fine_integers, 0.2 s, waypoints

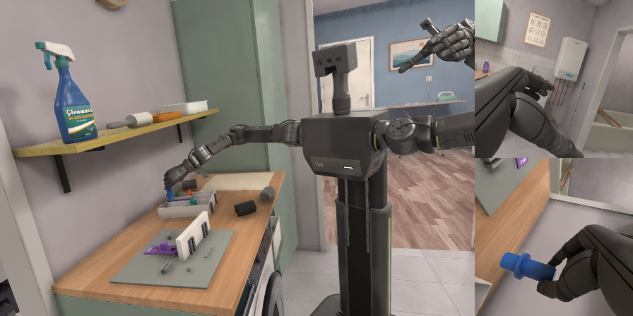R 518 -558 169, 24 -77 -59, 95 30 0, 10, tips 13 21 105, 13 52 106, 6 37 57, -8 35 50, -18 34 45. L 412 328 543, 74 -54 -40, -67 -66 -34, 81, tips 13 10 103, 18 -89 104, 3 -89 105, -11 -90 102, -24 -88 86. Base. Camera 1039 483 521, -65 -72 -23, -72 69 -12
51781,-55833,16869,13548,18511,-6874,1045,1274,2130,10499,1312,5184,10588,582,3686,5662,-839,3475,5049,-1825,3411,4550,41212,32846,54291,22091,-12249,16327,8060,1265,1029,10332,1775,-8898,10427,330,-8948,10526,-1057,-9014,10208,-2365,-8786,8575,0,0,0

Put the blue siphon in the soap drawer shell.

48037,-62645,16790,14251,18118,-7236,0,1347,2845,10313,1412,4477,10388,578,3683,5646,-855,3406,5114,-1798,3410,4539,41222,32869,54283,22096,-12241,16341,8060,1265,1028,10332,1776,-8898,10428,330,-8947,10526,-1057,-9014,10208,-2366,-8786,8575,-23,4,-1
